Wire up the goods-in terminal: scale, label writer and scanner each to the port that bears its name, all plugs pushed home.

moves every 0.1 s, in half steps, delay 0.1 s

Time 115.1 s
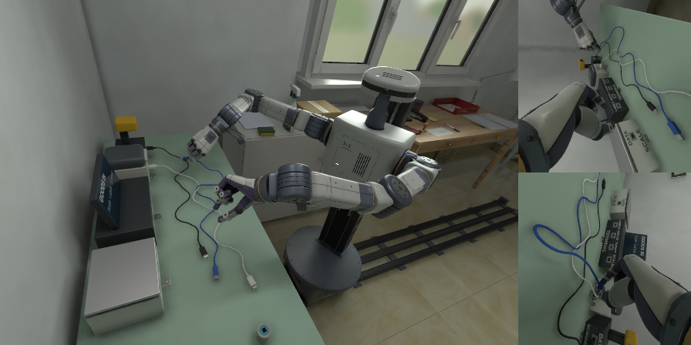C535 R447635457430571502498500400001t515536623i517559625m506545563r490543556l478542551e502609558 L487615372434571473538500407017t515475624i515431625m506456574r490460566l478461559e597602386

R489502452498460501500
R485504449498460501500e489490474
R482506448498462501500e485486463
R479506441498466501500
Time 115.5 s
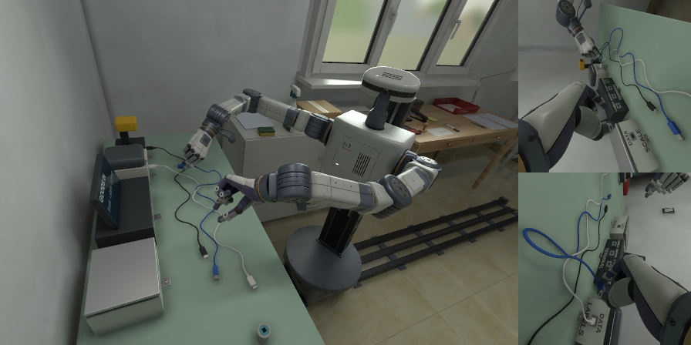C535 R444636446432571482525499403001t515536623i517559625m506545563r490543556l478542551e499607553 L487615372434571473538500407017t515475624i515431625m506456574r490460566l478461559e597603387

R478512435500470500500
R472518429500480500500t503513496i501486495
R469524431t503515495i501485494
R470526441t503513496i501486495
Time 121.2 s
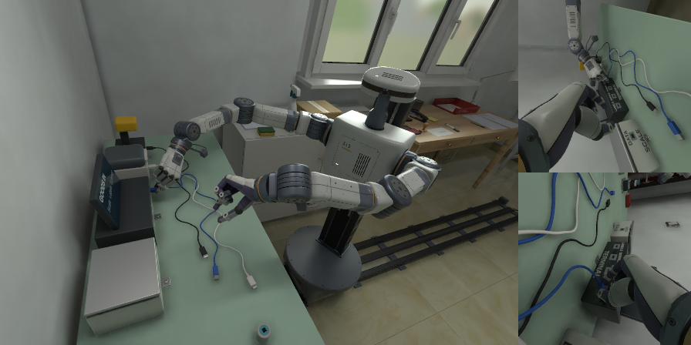C535 R427644424436572473538499408001t517537623i518560625m506546562r490543555l478542550e493609526 L487615372434571473538500407017t515475624i515431625m506456574r490460566l478461559e597602387

R503500501t502519492i502479491m500500501l501500500
Rt502522491i503475489
Rt503526488i504472486m500499501r500500501l501500501
Rt501514495i501485494
Rt501500500i501500500m500500499r500500499l499500500
Rt501498500i501503500r500500499
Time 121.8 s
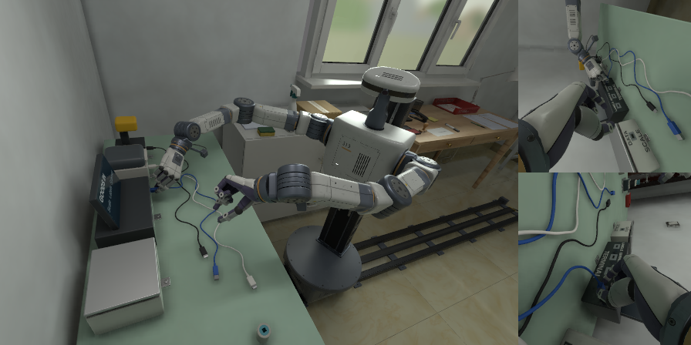C535 R428644424436572473538499408001t516536623i516561625m507545562r490543556l478542551e493609526 L487615372434571473538500407017t515475624i515431625m506456574r490460566l478461559e597602387

Rt501496500i501504500l500500499
Rt500490500i501508500m500500502r500499502l501499502
Rt499490500i500508500m500498507r500499504l501499503
Rt498492501i498504501m500498508r500498507l501498504
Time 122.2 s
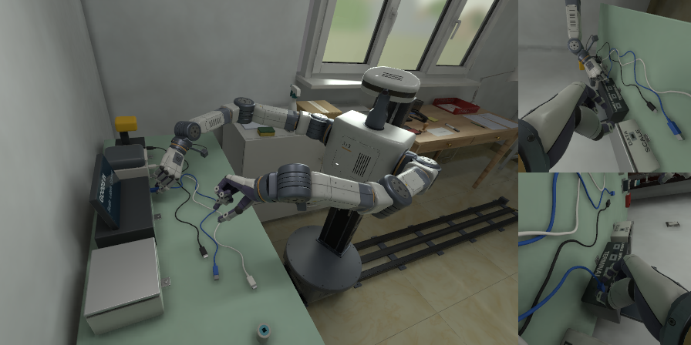C535 R428644424436572473538499408014t517528624i517568625m507545564r490542557l478541552e493609526 L487615372434571473538500407017t515475624i515431625m506456574r490460566l478461559e597602387

Ri498501500m500500506r500499504l501498505
R505490504m500500506l500499503
R513474511r500500502l500500502
R522456529500498500500l500500502
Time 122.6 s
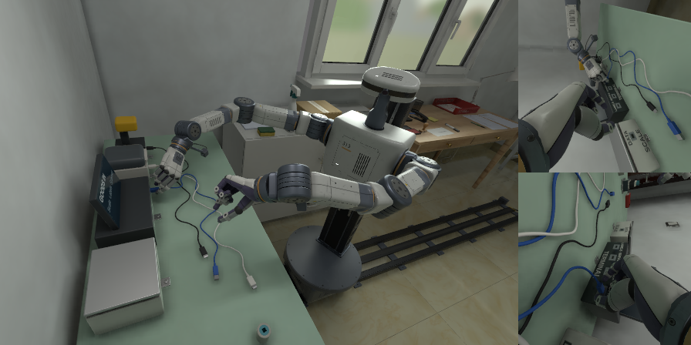C535 R429642425436572473538499408017t515524624i515569625m507544572r490541561l478540556e493608527 L486615372434571474538500407017t515475624i515431625m506456574r490460566l478461559e597602387

R528442549500494500500m500500502r500500502
R526438572500490500500r500500502
R519442589500488500500r500500502l501500502e516492575
R512448602500486500500e520498578
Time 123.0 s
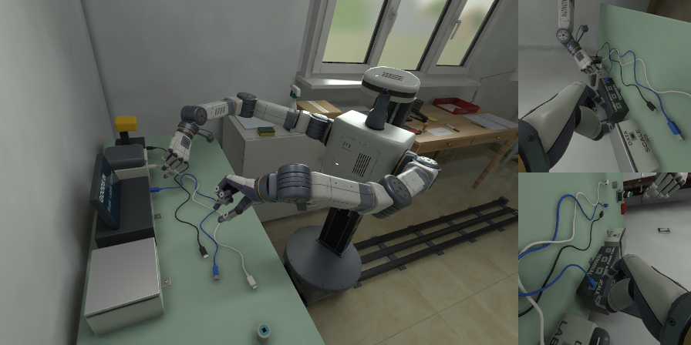C535 R434630438437572469543499410017t515524624i515569625m507543574r490541564l478539558e495606540 L487615372434571474538500407017t515475624i515431625m506456574r490460566l478461559e597602386

R509454608500486500500r500499501e523504574
R506462612500486500500r500499501e525508570
R506466612501484502500
R506468612501484502500
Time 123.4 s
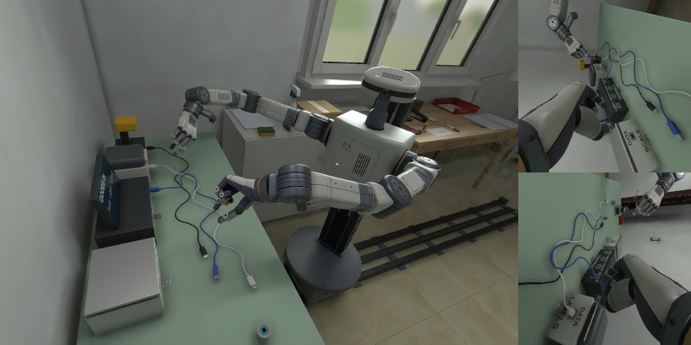C535 R435622460440571463552500415017t515524624i515569625m507543574r490540565l479539559e501608555 L487615372434571473538500407017t515475624i515431625m506456574r490460566l478461559e597603387

R507472609500486500500r500500501
R507476600500488500500
R508480588502490499500
R507486571502494499500
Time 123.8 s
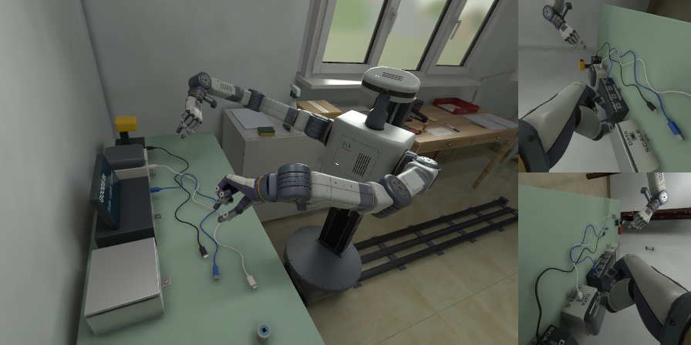C535 R437616480443570458560500420017t515524624i515569625m507543574r490540566l479539559e506610565 L487615372434571473538500407017t515475624i515431625m506456574r490460566l478461559e597603387

R507488553
R504494534
R502496517
hold
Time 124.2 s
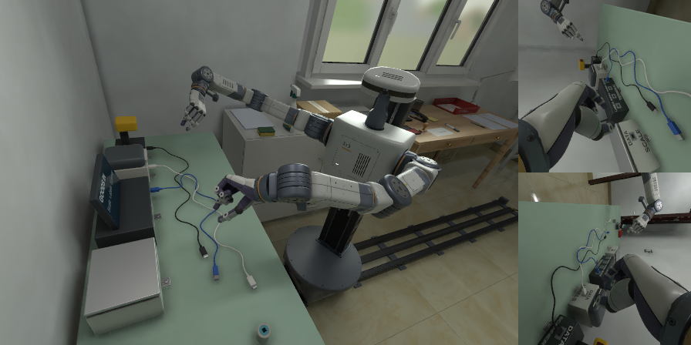C535 R438615488444571457561500420017t515524624i515569625m507543574r490540566l479540559e508611569 L487615372434571473538500407017t515475624i515431625m506456574r490460566l478461559e597603387

hold
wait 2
R499500498 L502500499
R500500496500498500500 L503500496 B500500499
R501500493 L505500493500498500500 B500500497
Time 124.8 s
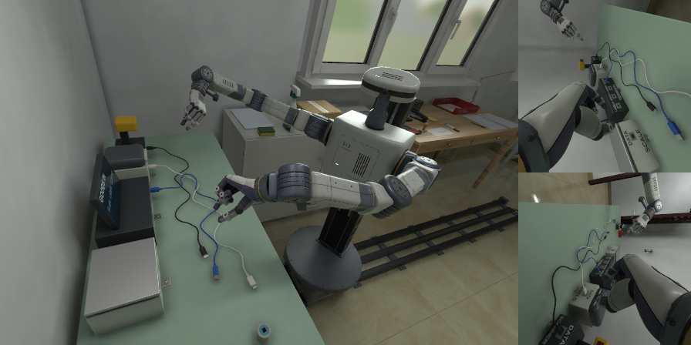C535 R438615488444571457561500420017t515524624i515569625m507543574r490540566l479540559e508611569 L487615372434571473538500407017t515475624i515431625m506456574r490460566l478461559e597603386

R501500488500498500500 L507500492 B500500496
R501500484500498500500 L511500490500498500500 B500500495
R501500479 L513500486500496500500 B500500493
R501500477500496500500 L515500481 B500500492
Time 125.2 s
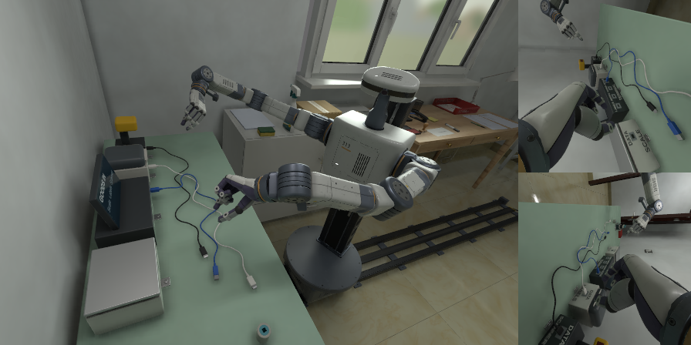C535 R438615488444571457560500420017t515524624i515569625m507543574r490540566l479540559e508611569 L487615372434571473538500408017t515475624i515431625m506456574r490460566l478461559e598604384

R501500475500496500500 L517500480500496500500 B500500491
R500500470500496500500 L518500477500496500500 B500500490
R500500466500494500500 L521500476500496500500 B500500488
R501500463500494500500 L525500474500494500500 B500500487
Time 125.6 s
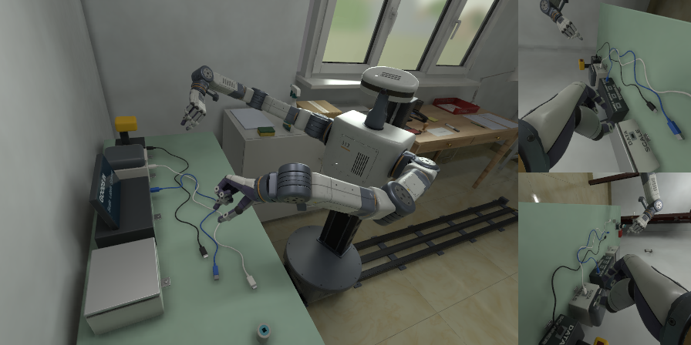C535 R438615488444571457561500420017t515524624i515569625m507543574r490540566l479540559e508610570 L487615372434571473538500407017t515475624i515431625m506456574r490460566l478461559e598605381

R502500461500494500500 L526500471500494500500 B500500486
R502500456500494500500 L528500467500494500500 B500500485
R501500454500492500500e487486475 L530500466500492500500 B500500484
R501500450500492500500 L532500466500492500500e538504469 B500500483
